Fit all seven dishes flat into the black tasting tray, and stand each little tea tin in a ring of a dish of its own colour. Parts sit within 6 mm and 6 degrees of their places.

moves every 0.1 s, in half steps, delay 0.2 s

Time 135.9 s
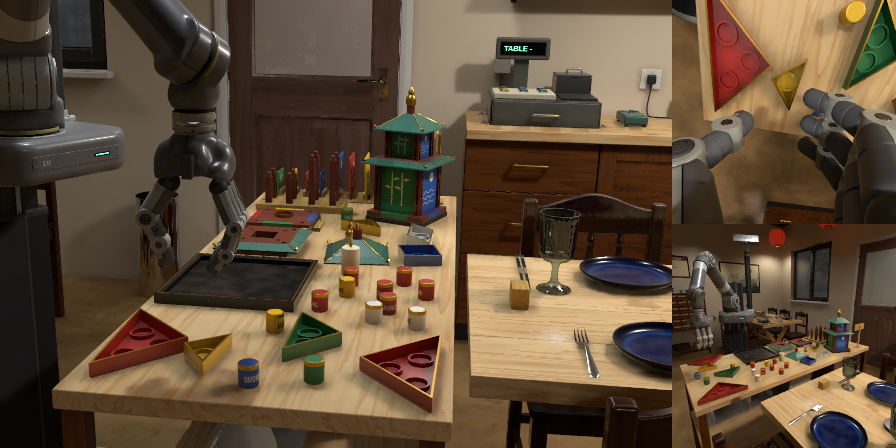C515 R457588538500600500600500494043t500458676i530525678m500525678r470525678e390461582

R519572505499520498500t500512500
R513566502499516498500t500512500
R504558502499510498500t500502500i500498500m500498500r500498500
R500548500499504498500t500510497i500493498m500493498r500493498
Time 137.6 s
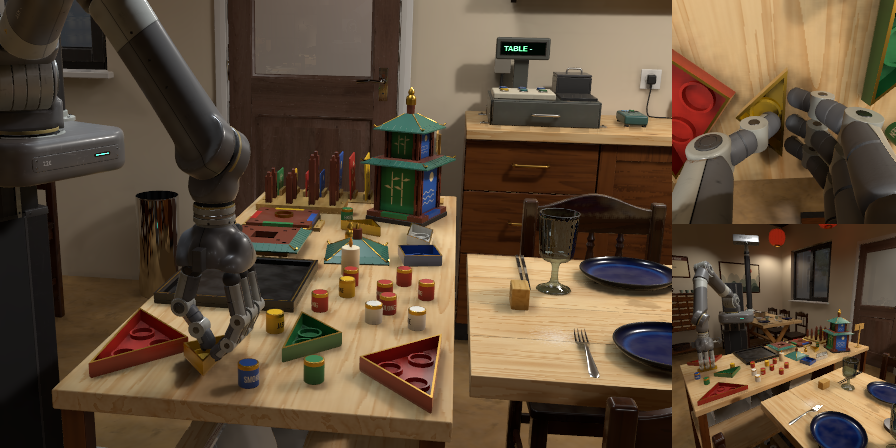C515 R461618538500600500597500475002t500485676i530511678m500511678r470511678e402477573

Rt500509496i500495498m500495498r500495498
Rt500519490i500490495m500490495r500490495
Rt500527484i500486492m500486492r500486492
Ri500486493m500486493r500486493
R500496500t500527485i500485493m500485493r500485493
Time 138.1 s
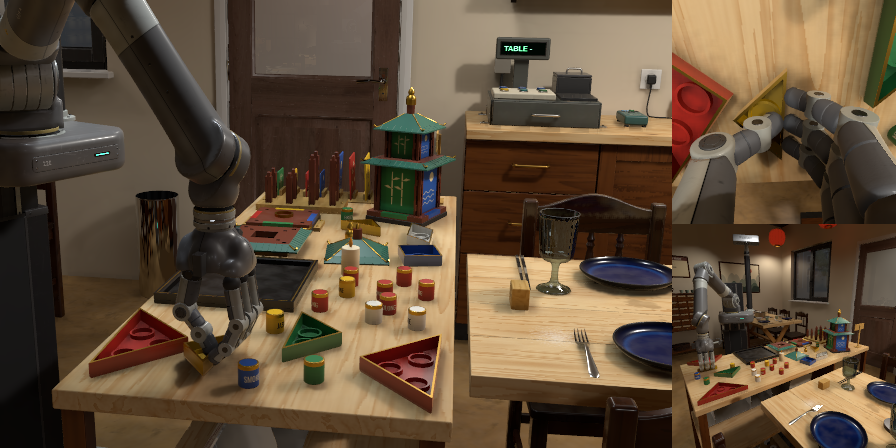C515 R461619538500600500597500475000t500488675i530508678m500508678r470508678e402478573

R500474500500502500500t500526486
R500450504500508500500
R503432526500524500500
R508430553501542502500
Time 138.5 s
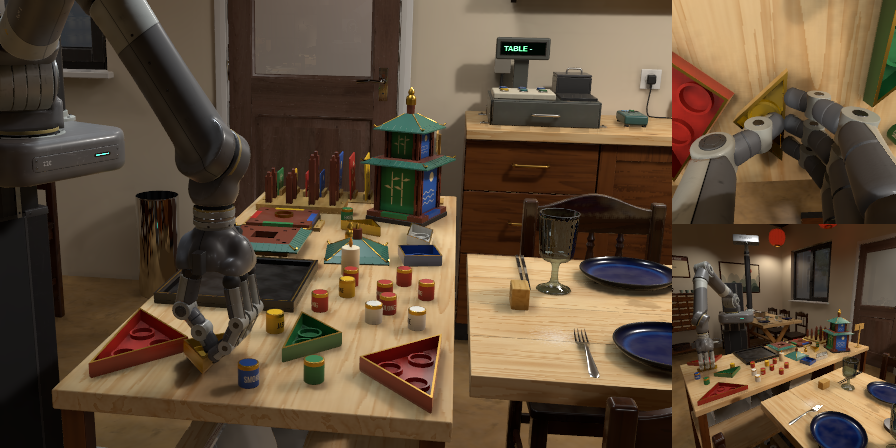C515 R461615538500600500596500473000t500488675i530508677m500508677r470508677e400474575

R512450576501556502500
R513474592500562500500
R513490592501564502500
R512498590501566502500
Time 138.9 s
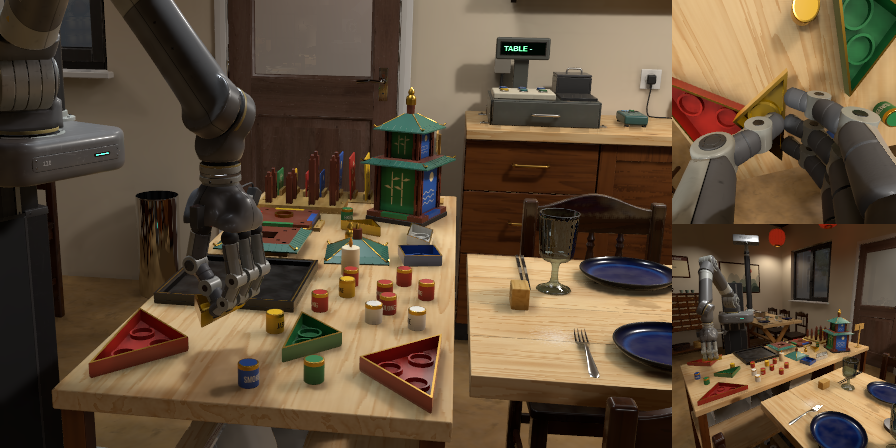C515 R463603551500600500581500442000t500488675i530508677m500508677r470508677e402463588

R511500588500566500500
R513498587500564500500
R513500592501564502500e520484555
R513502594501564502500e519488556
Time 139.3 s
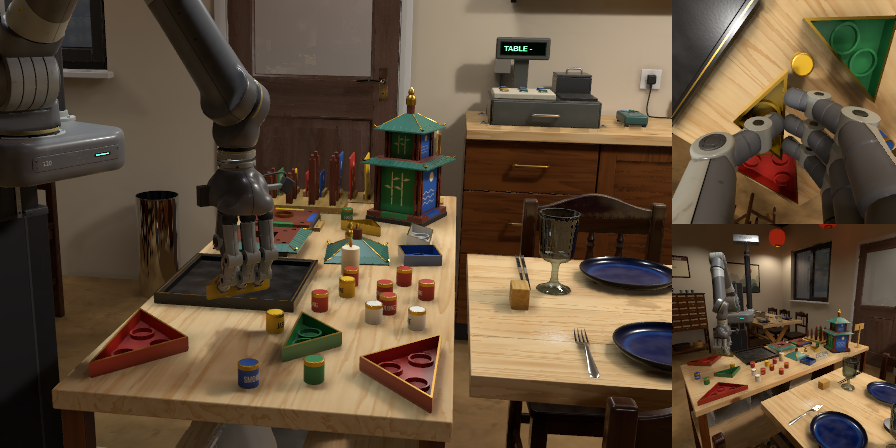C515 R466602571500600500543500410000t500488675i530508677m500508677r470508677e408458601

R513508592500556500500
R511516584500548500500
R509530555500534500500
R502538524502518499500
